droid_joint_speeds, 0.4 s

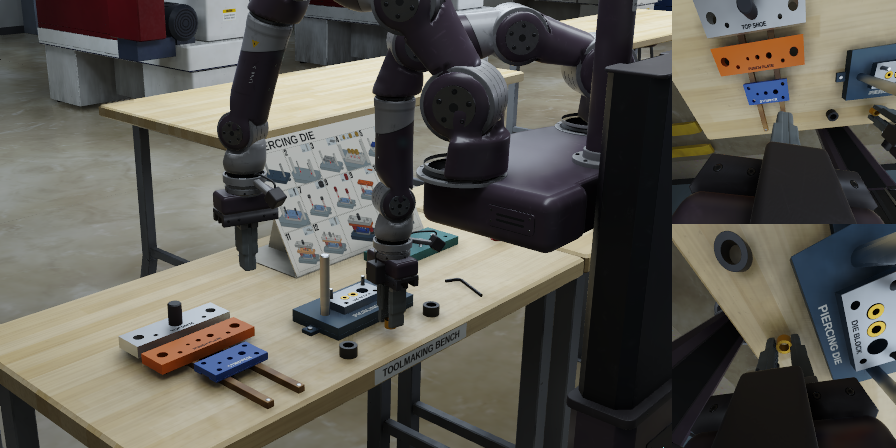R joints -49 69 12 99 -10 0 -17, 290 71 32, 0 0 -100, 97 -24 0, 21. L joints 21 31 33 99 -1 17 -39, 393 318 184, 0 0 -100, -32 -95 0, 0. Torso joints 917. Base. Camera -681 1221 736, 66 -68 -33, -72 -69 0

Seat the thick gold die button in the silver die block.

[0.34, -0.05, -0.45, 0.24, 0.41, 0.27, -1.76, 1.00, 0.00, 0.00, 0.00, 0.00, 0.00, 0.00, 0.00, 1.00, 0.000, 0.000, 0.000, 0.000]
